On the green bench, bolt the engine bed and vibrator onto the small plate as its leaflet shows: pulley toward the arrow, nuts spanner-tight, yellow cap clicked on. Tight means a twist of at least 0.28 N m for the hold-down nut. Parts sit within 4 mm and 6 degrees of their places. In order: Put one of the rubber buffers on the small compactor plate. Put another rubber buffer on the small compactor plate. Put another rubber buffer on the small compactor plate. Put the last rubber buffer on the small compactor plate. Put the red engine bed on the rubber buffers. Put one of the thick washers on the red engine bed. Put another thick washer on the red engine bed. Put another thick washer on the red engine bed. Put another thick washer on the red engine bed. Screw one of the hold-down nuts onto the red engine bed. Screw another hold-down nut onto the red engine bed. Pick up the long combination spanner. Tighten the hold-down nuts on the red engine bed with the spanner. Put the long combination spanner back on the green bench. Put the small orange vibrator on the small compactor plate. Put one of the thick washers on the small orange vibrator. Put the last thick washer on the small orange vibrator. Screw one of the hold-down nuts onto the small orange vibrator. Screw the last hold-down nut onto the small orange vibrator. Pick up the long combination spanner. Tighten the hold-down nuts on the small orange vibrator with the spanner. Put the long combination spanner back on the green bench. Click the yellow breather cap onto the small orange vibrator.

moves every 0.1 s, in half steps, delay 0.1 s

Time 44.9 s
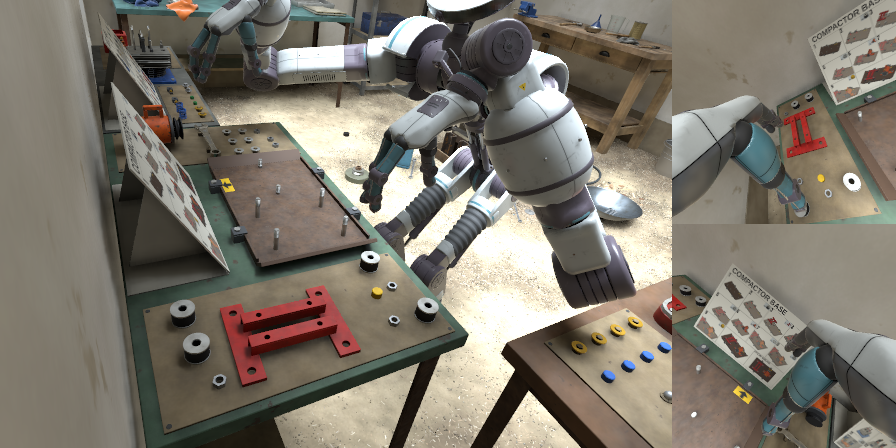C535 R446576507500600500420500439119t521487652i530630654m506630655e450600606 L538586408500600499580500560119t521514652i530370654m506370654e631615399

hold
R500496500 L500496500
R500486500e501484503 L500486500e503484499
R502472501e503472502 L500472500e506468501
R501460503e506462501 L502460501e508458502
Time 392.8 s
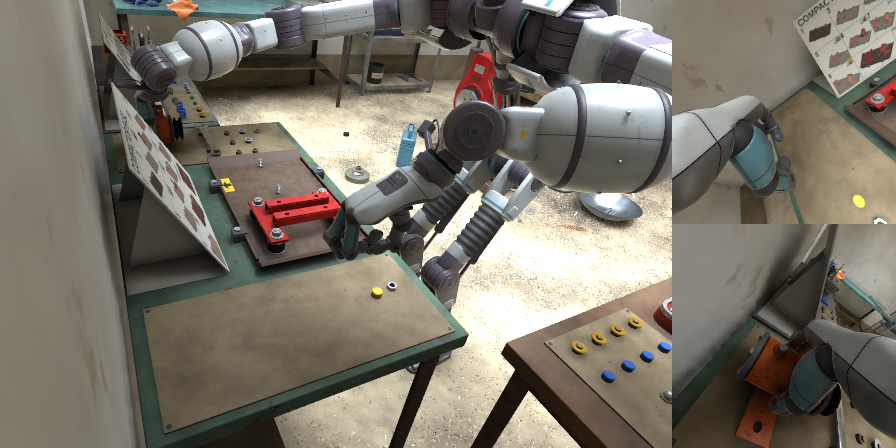C535 R379639545501600500456501590066t521515653i534601655m509602655e469566604 L524607385500600500593500537016t524467633i526416635m509446593e662537380

R503440499
R506438501
R513426505499494502500
R522438510500486500500e501478544
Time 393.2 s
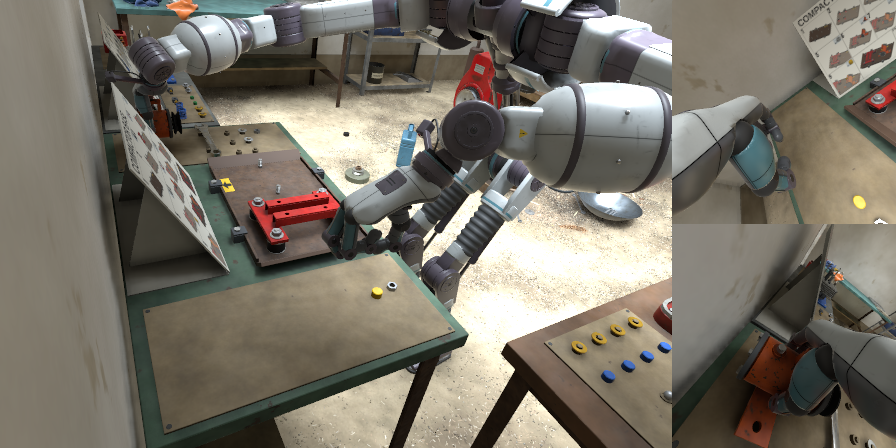C535 R378634545501600500456500590066t522515653i534601655m509601655e469564605 L524607385500600500593500537016t524467633i526416635m509446593e662537380

R530454519500476500500e506482563
R539472524500468500500e511488578
R541472525499464502500e515486584
R543468526499462502500e517482583
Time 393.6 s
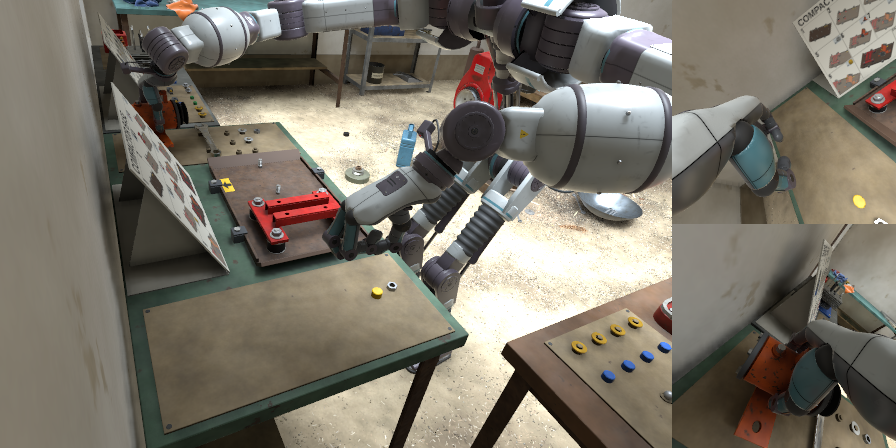C535 R383629548501600500442500581066t522514653i534601655m509601655e470562617 L524607385500600500593500537016t524467633i526416635m509446593e662537380

R543468526498462499500e519480580
R544468525498464499500e522480579
R544470525498464499500e526480577
R543470526498462499500e528478576
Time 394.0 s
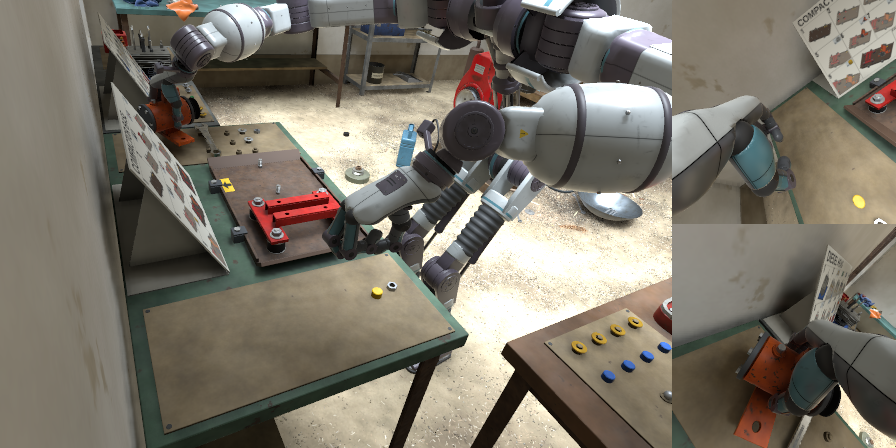C535 R392629553501600501421500562066t522515653i534601655m509601655e475560634 L524607385500600500593500537016t524467633i526416635m509446593e662537380

R541468525497462501500e529476571
R545470523497462501500e531478571
R547470518497462501500e533480564
R548470513498462499500e531480559
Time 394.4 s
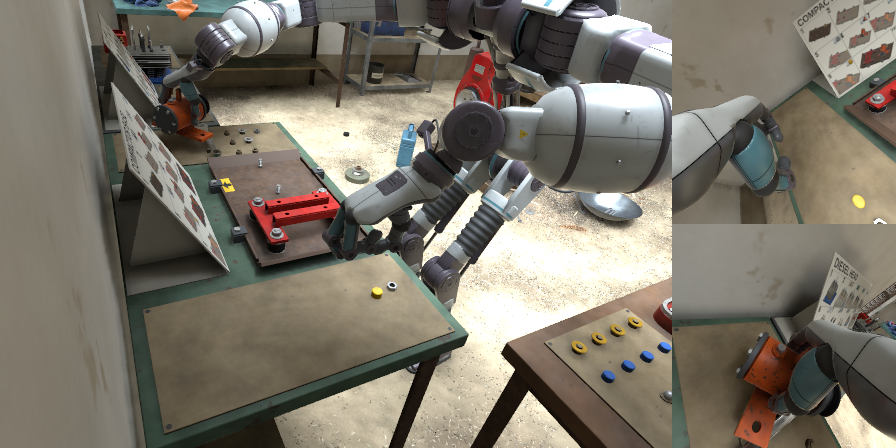C535 R400628559501600501407500537066t522515653i534601655m509601655e482557649 L524607385500600500593500537016t524467633i526416635m509446593e662537380

R547470506498462499500e529480551
R547470499497464501500e527480545
R545468489497464501500e522480535
R545470482498462499500e518484529
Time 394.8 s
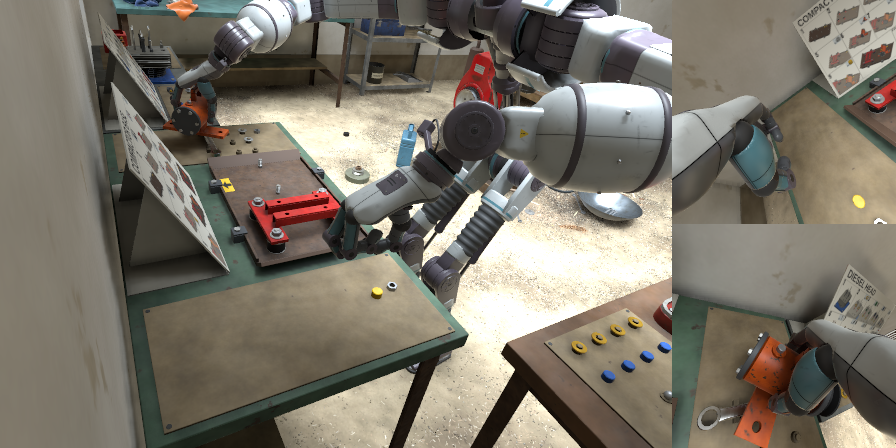C535 R409628560500600501400500510066t522515653i534601655m509601655e488554660 L524607385499600500593500537016t524467633i526416635m509446593e662537380

R542470475498462499500e513486519
R536470472497466501500e510488515
R524472481497478501500e505492507
Re501492503
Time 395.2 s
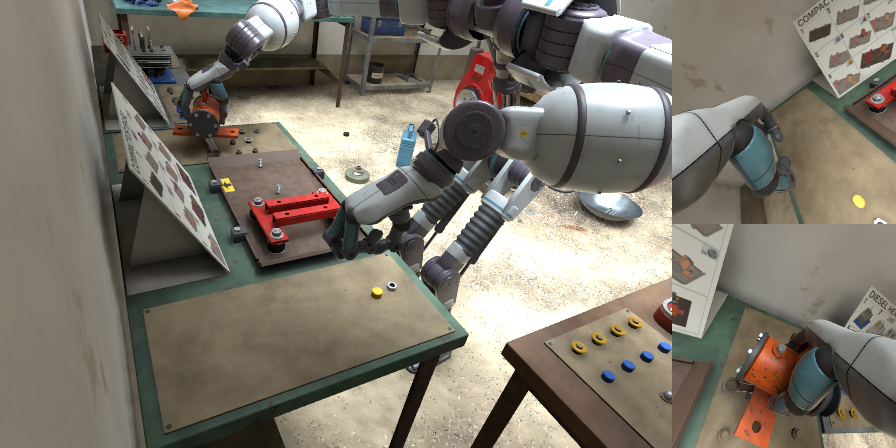C535 R417627555500600501402501482066t522515653i534601655m509601655e491552665 L524607385500600500593500537016t524467633i526416635m509446593e662537380

Re500492500
hold
R504474500
hold
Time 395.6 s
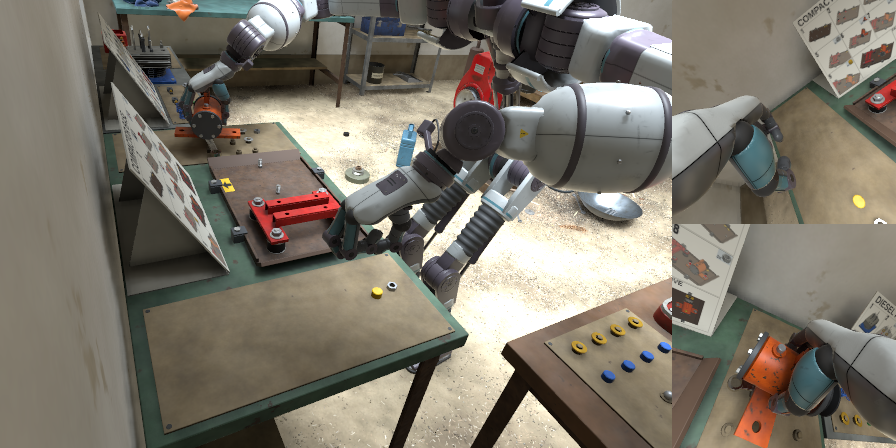C535 R418627555501600501402501479066t522514653i534601655m509601655e492552665 L524607385500600500593500537016t524467633i526416635m509446593e662537380

R512472491500492500500
R522472478500476500500e501492503
R532472468499466502500e501490503
R536472465499464502500e501490503
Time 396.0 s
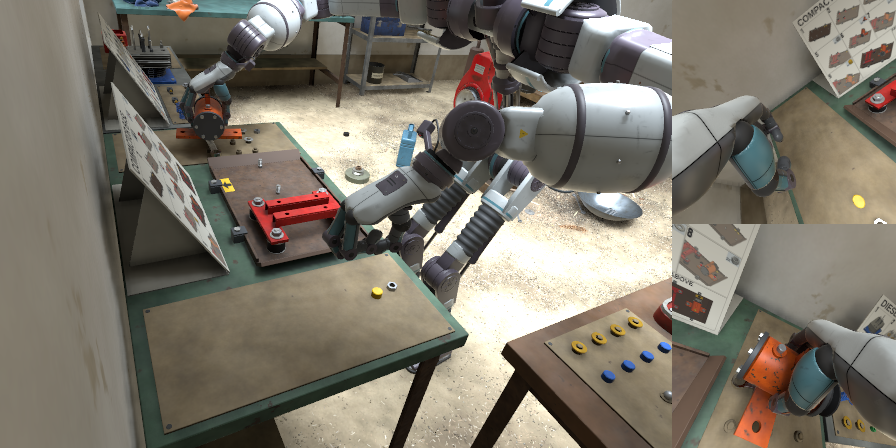C535 R420627553501600501404501471066t522515653i534601655m509601655e492552666 L524607385500600500593500537016t524467633i526416635m509446593e662537380

R536470465497462501500e500490500
R534470464498462499500e498492499
R533472466498462499500e496492495
R533474466498462499500e493492492
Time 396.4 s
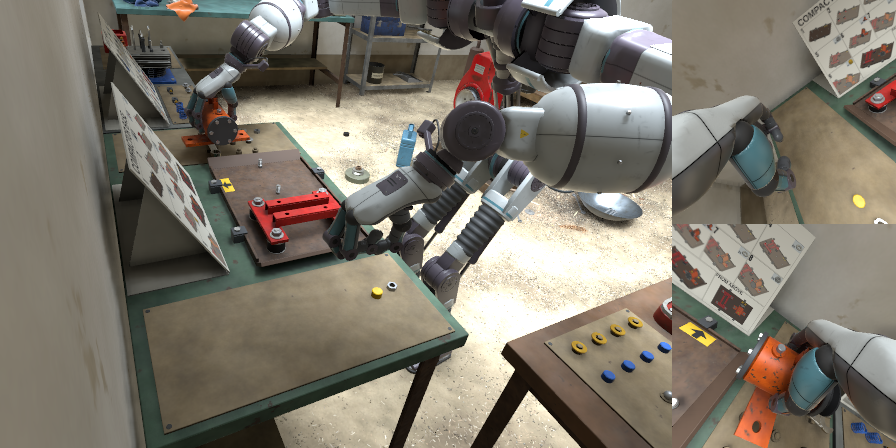C535 R426627545500600501416501445066t522514653i534601655m509601655e492551666 L524607385500600500593500537016t524467633i526416635m509446593e662537380

R533472466497462501500e493490492
R534472464497462501500e491492488
R533472466498464499500e489492487
R533472466498464499500e486492480
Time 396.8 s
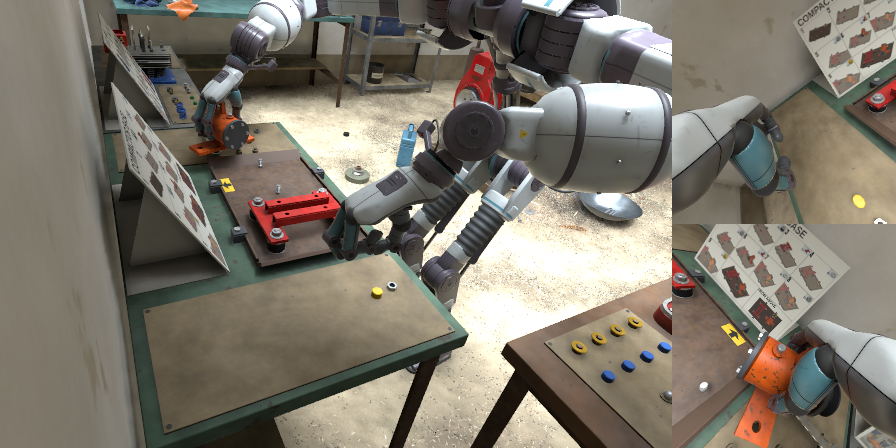C535 R433627538500600501435501424066t522514653i534601655m509601655e490551664 L524607385500600500593500537016t524467633i526416635m509446593e662537380

R533472466498462499500e486492480
R536472465498462499500e486492480
R535474467498464499500e485496478
R533472466500464500500e482496474
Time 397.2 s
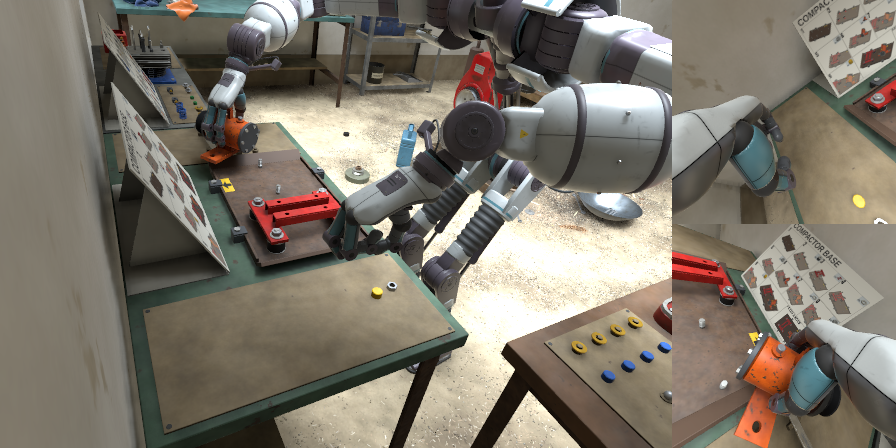C535 R439626530500600501459501409066t522514653i534601655m509601655e487550660 L524607385500600500593500537016t524467633i526416635m509446593e662537380

R533472466500462500500e482500471
R533472466498462499500e482500471
R535474467498464499500e483504470
R535474467500464500500e480502466
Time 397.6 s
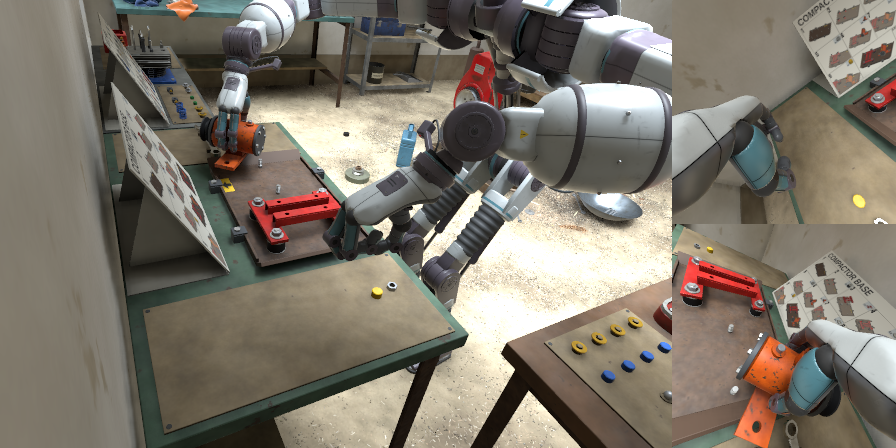C535 R445626523500600501487501401066t522514653i534601655m509601655e484551655 L524607385500600500593500537016t524467633i526416635m509446593e662537380

R533474466500462500500e479502460
R533474466501462498500e478504458
R533474466499464497500e480504459
R533474466498466499500e481506460
